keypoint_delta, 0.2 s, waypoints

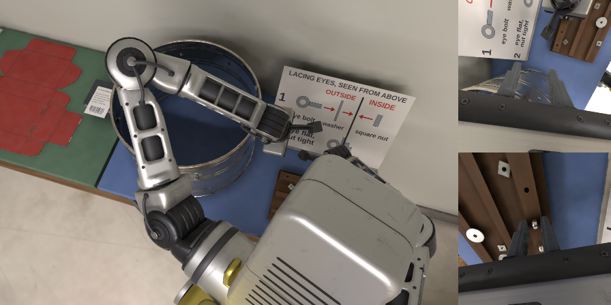R 299 1071 371, 0 100 0, 28 0 96, 20. L 150 809 405, 29 91 29, -23 36 -90, 43. Base. Camera 1117, 1 91 41, 100 -1 0

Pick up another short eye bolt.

R500500500506499519495499480 L500500500501500499500500500 B500500500
